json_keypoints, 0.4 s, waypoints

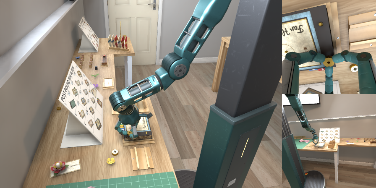R 189 323 26, 1 0 -100, -48 88 0, 20, tips 0 -19 135, 15 9 135, -16 9 136. Base. Camera -493 643 709, 75 -42 -52, -48 -88 1
{"arm": {"points": [188.2, 322.4, 146.4, 198.6, 304.9, 26.4, 179.4, 340.1, 26.3], "thumb": [0.0, -18.8, 135.4], "index": [15.5, 8.9, 134.8], "middle": [-15.9, 9.2, 135.6]}, "base": [0.0, 0.0, 0.000]}

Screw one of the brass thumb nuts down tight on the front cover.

{"arm": {"points": [188.8, 322.4, 147.2, 184.4, 310.7, 27.2, 193.8, 334.1, 27.2], "thumb": [0.0, -15.8, 133.5], "index": [11.6, 6.0, 133.0], "middle": [-11.4, 6.2, 132.8]}}
